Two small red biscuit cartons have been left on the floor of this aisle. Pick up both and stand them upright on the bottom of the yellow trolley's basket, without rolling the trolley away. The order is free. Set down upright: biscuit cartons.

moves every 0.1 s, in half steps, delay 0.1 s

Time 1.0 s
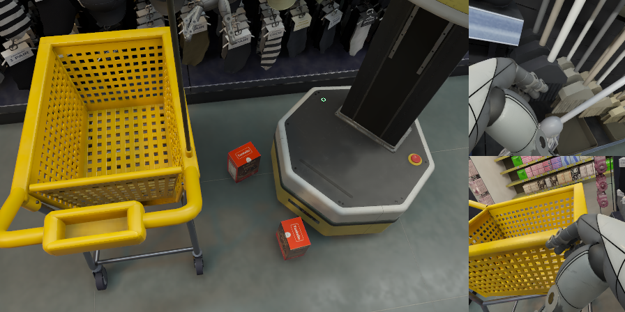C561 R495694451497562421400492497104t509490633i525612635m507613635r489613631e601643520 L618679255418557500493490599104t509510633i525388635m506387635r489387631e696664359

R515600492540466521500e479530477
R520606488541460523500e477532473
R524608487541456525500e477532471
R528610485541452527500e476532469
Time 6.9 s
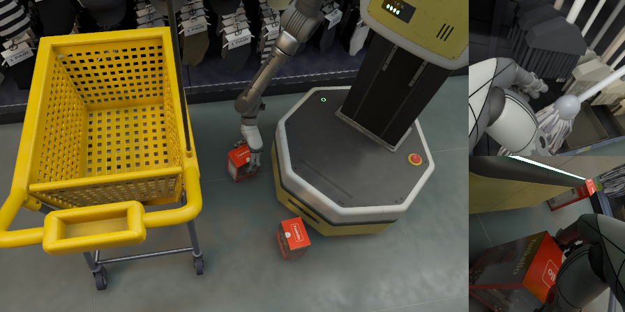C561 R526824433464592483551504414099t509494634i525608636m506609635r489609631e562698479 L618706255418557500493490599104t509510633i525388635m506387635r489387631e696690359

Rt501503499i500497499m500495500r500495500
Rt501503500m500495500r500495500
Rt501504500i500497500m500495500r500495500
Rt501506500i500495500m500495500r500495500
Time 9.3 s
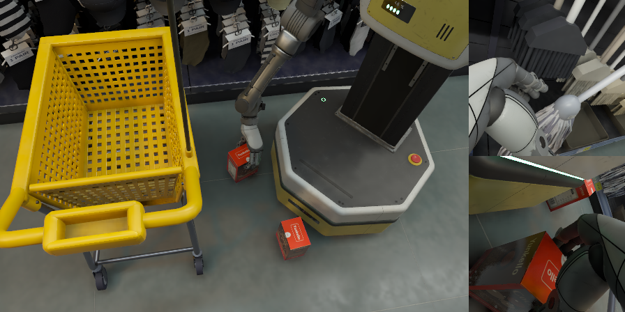C561 R526823433464592483551504414069t511506634i525590636m506591635r489591631e562697480 L618706254418557500493490599104t509510633i525388635m506387635r489387631e696690359

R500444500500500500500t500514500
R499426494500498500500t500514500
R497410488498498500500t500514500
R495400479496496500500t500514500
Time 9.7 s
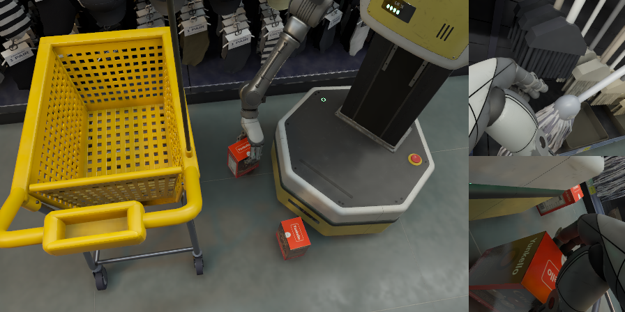C561 R526810432465592484552504414068t511506634i525590636m506591635r489591631e569694491 L618706255418557500493490599104t509510633i525388635m506387635r489387631e696690359

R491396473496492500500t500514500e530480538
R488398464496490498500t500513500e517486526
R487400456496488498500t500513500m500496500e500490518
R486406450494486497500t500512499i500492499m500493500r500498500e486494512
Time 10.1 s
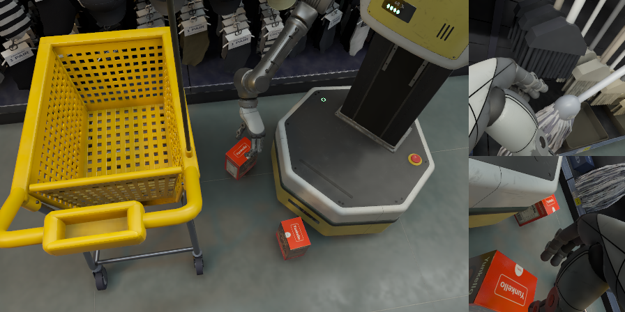C561 R524788425468592480557502418053t513516634i524584636m506587635r489589631e576689501 L618706255418557500493490599104t509510633i525388635m506387635r489387631e696690359

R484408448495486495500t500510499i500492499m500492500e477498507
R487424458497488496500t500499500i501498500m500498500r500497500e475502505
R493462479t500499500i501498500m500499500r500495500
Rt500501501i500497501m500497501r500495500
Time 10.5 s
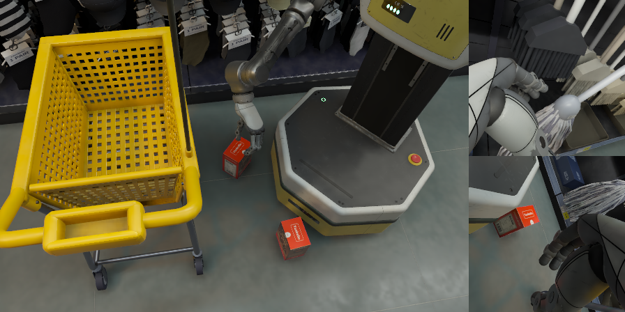C561 R522770416472593475564499423041t514522634i525578635m506581635r489587631e572688503 L618706255418557500493490599104t509510633i525388635m506387635r489387631e696690359

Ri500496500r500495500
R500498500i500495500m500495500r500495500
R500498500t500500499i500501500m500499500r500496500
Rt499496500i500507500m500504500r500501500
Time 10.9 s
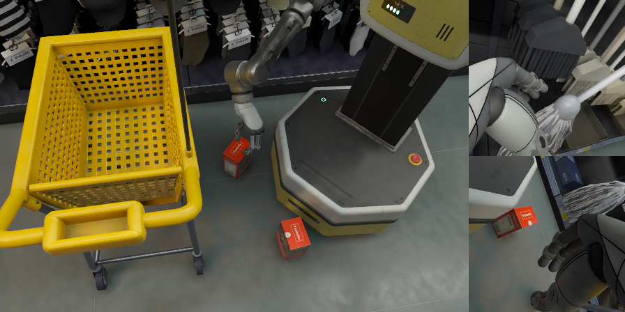C561 R522770415472593475564498423034t514525635i525573635m506577636r489580631e572688503 L618706255418557500493490599104t509510633i525388635m506387635r489387631e696690359

Rt499492500i500511500m500508500r500506500
Rt498490500i500512500m500511500r500509500
Rt498489500i500512500m500511500r500511500
Rt498488500i500512500m500511500r500511500
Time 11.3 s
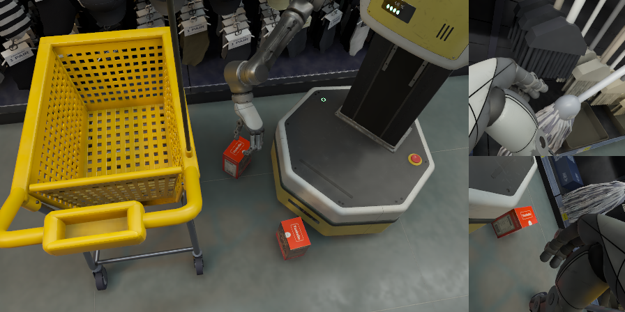C561 R522770415472593475564498423053t513516634i525585635m506586636r489586631e572688503 L618706255418557500493490599104t509510633i525388635m506387635r489387631e696690359

Rt498488500i500511500m500511500r500511500
Rt498489500i500511500m500511500r500511500
Rt498489500i500511500m500511500r500511500
Rt498489499i500510500m500511499r500511500
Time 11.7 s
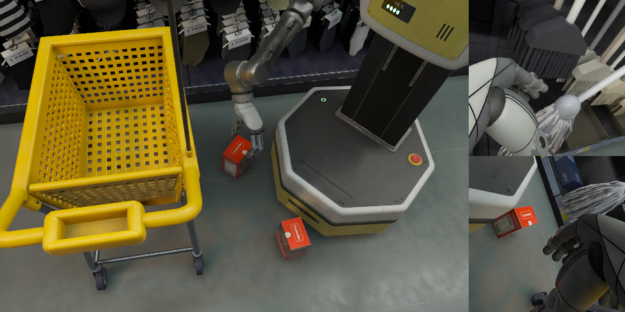C561 R522770415472593475564498423082t511502634i525600636m506600636r489600632e572688503 L618706255418557500493490599104t509510633i525388635m506387635r489387631e696690359

Rt498489498i500511499m500511499r500510500
Rt499493499i500507499m500508500r500507500
hold
hold
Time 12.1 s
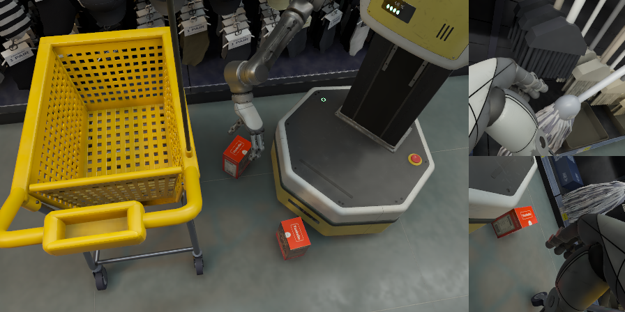C561 R522770415472593475564498423104t509490633i525612635m506612635r489612632e572688503 L618706255418557500493490599104t509510633i525388635m506387635r489387631e696690359

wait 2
R500500502
R497512508502498500500
R487536523506494503500e491506489
R479564540507488505500e489512476
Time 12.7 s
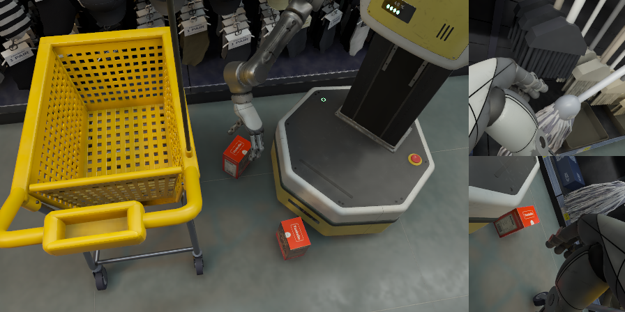C561 R521772417472593475565499424104t509490633i525613635m506613636r489613632e571689503 L618706255418557500493490599104t509510633i525388635m506387635r489387631e696690359

R477584554509482505500e482516470
R478596562510480503500e474518465
R486596565508480501500e473518460
R494588562504480499500e473516460
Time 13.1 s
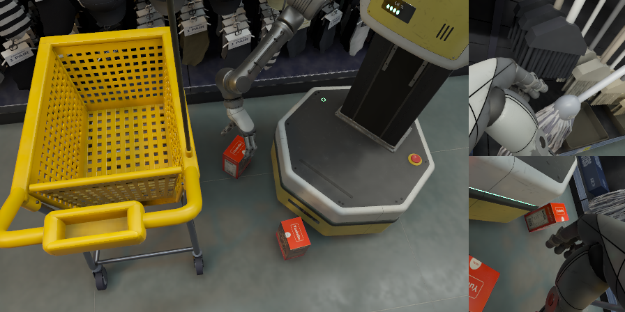C561 R516791429472593477574506433104t509490633i525613635m506613636r489613632e567692497 L618706255418557500493490599104t509510633i525388635m506387635r489387631e696690359

R503572555502484498500e476514465
R511554540500488498500e483510472
R511534526500492498500e488506480
R506516513500496500500e493502491
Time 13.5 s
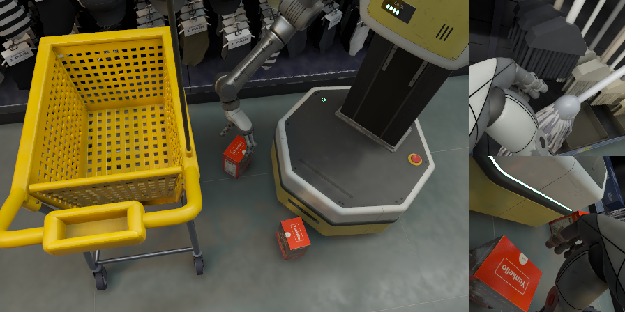C561 R517806439476594475581505442104t509490633i525613635m506613636r489613632e562695489 L618706255418557500493490599104t509510633i525388635m506387635r489387631e696690359

R501504504500498500500e499500496
hold
hold
hold
R506510501
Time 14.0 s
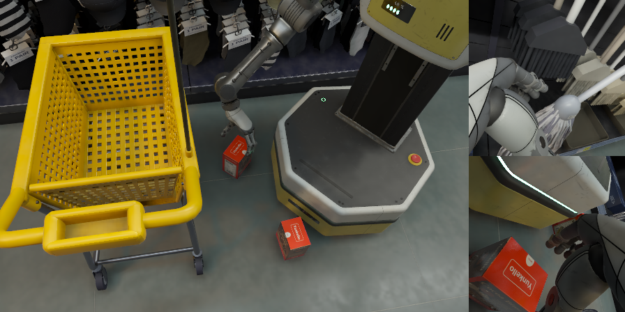C561 R517807440477594474582505443104t509490633i525613635m506613636r489613632e561695487 L618706255418557500493490599104t509510633i525388635m506387635r489387631e696690359

R512524499
R512540499
R508550501
R506550501
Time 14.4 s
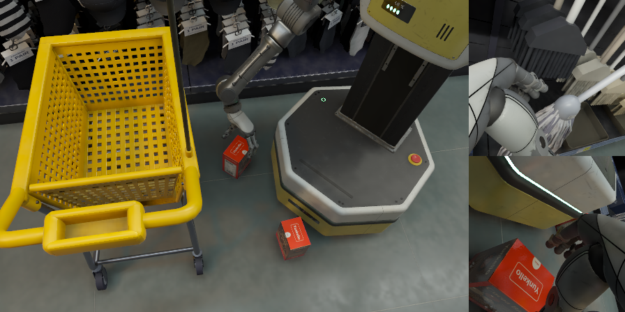C561 R519812440477594474582505443104t509490633i525613635m506613636r489613632e559696484 L618706255418557500493490599104t509510633i525388635m506387635r489387631e696690359

R502546500
R500536500
R500524500502500500500
R502512500
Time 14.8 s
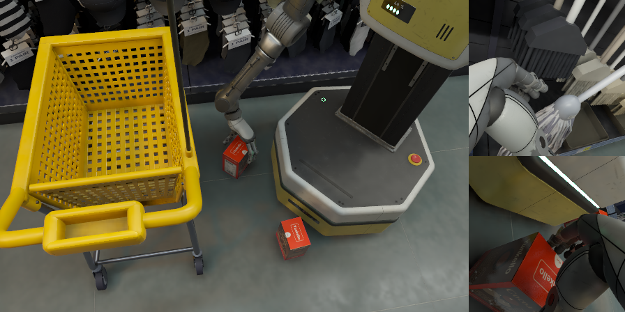C561 R520822440477594474582505443104t509490633i525613635m506613636r489613632e550697473 L618706255418557500493490599104t509510633i525388635m506387635r489387631e696690359

hold
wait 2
Rt501504501i500496501m500498500r500499500
Rt501507501i500492501m500495500r500496500
hold
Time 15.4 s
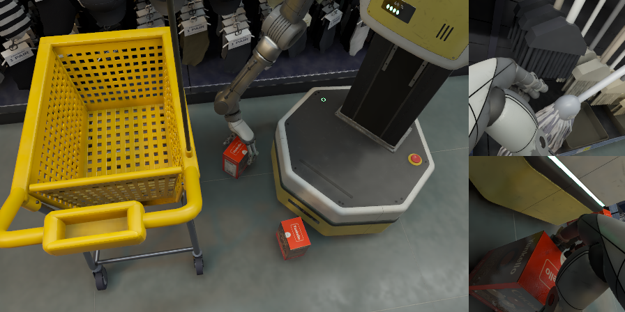C561 R520824440477594475582505443104t509491633i525612635m506613636r489613632e548698471 L618706255418557500493490599104t509510633i525388635m506387635r489387631e696690359

Rt501504500i500495500m500496500r500496500
Rt501503500i500496500m500495500r500496500
Rt501504500i500496500r500496500
Rt501504500i500496500m500495500r500496500
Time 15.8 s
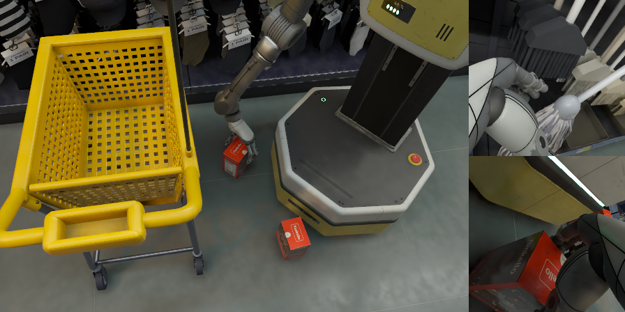C561 R520824440477594475582505443090t510498634i525602636m506606635r489607632e548698471 L618706255418557500493490599104t509510633i525388635m506387635r489387631e696690359

Rt501504500i500496500m500495500r500496500
Rt501504500i500496500m500495500r500496500
Rt501504500i500496500m500495500r500496500
Rt501504500i500496500m500495500r500496500
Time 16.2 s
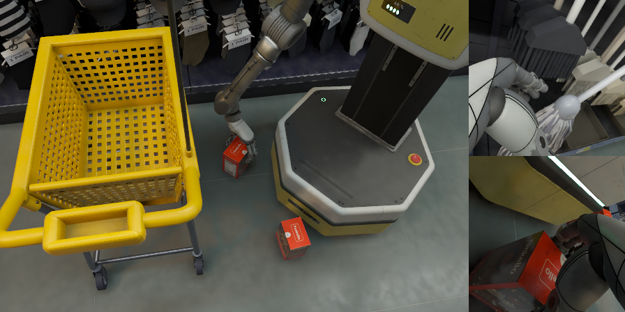C561 R520824440477594475582505443079t511503634i525597636m506600635r489602632e548698471 L618706255418557500493490599104t509510633i525388635m506387635r489387631e696690359

Rt501504500i500496500m500495500r500496500
Rt500499500i500496500m500495500r500496500
Ri500496500m500495500r500496500
Ri500501500m500495500r500496500
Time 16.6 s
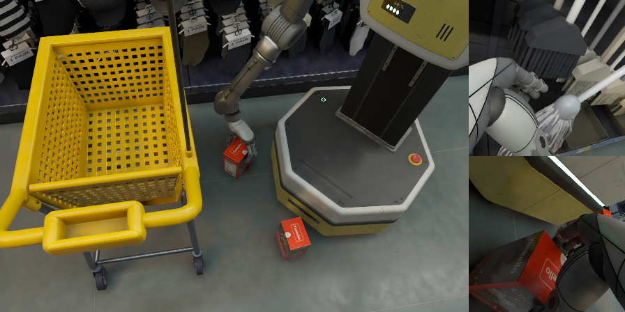C561 R520824440477594475582505443072t511505634i525593636m506594635r489597632e548698471 L618706255418557500493490599104t509510633i525388635m506387635r489387631e696690359

Rm500495500r500495500
Rt500501500i500500499m500499500r500495500
Rt500507501i500496500m500499500r500494500
Rt501514500i500492500m500498499
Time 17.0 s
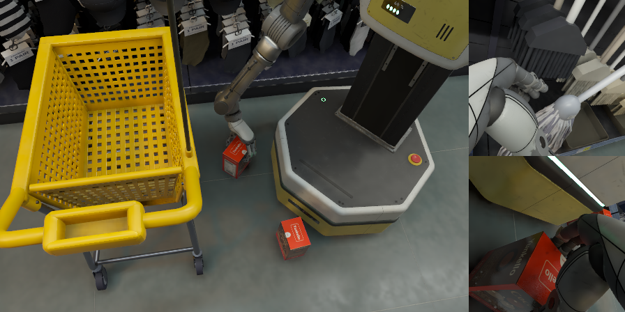C561 R520824440477594475582505443072t511504634i525592635m506591636r489591632e548698471 L618706255418557500493490599104t509510633i525388635m506387635r489387631e696690359

Rt501516500i500492500m500496499r500498500
Rt500515500
Rt500515500i499492500m500495500r500497500
Rt500514500
Rt500514500
Rt500515499m500495499
R500498500t500515499
R500486500t500515499
R500472500t500515499
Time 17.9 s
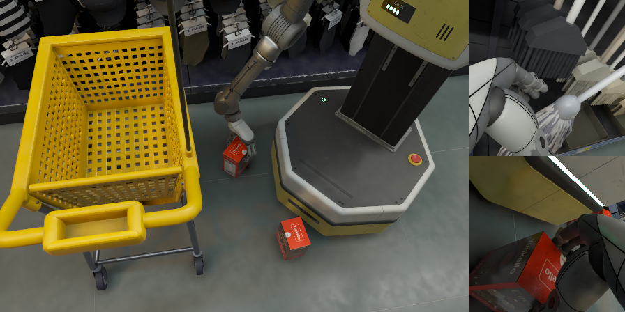C561 R520824440477594475582505443068t511506634i525591636m506591636r489590632e548698471 L618706255418557500493490599104t509510633i525388635m506387635r489387631e696690359

R500454502t500515499
R500436500t500515500
R499418496t500515500
R497404490498500500500t500515500
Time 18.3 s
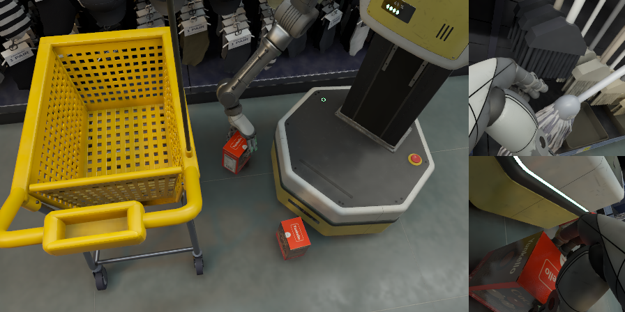C561 R520812440477594475582505443068t511506634i525590636m506591635r489590632e558696483 L618706255418557500493490599104t509510633i525388635m506387635r489387631e696690359

R496396485496500498500t500515500e546482552
R492394481t500515499
R489392476496500498500t499515499
R489394472497500496500t499515499
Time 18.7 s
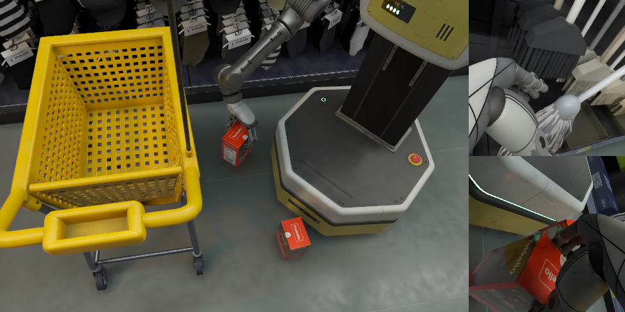C561 R519790436478594474582504443068t511506634i525590636m506591635r489590632e568692495 L618706255418557500493490599104t509510633i525388635m506387635r489387631e696690359

R490396469497500494500t499515500e506492519
R488394468497500496500t499515500e503494512
R488394470495500495500t499515500e494492513
R488394470495498495500t499515500e484494512
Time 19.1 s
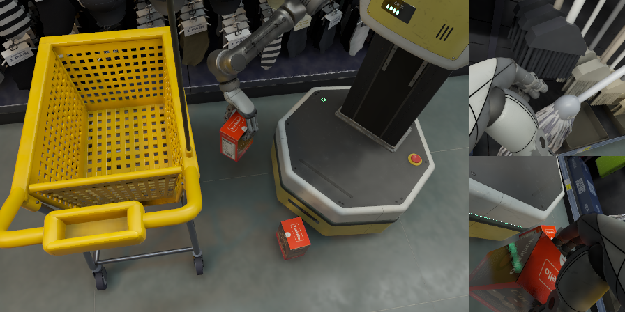C561 R517767429481594473582500443068t511506634i525590636m506591635r489590632e570690500 L618706255418557500493490599104t509510633i525388635m506387635r489387631e696690359

R488394470495498493500t499515499e477496509
R488394470495498493500t499515499e471496507
R485394474495496495500t499515499e465496506
R487394476495494495500t499515500e459498503
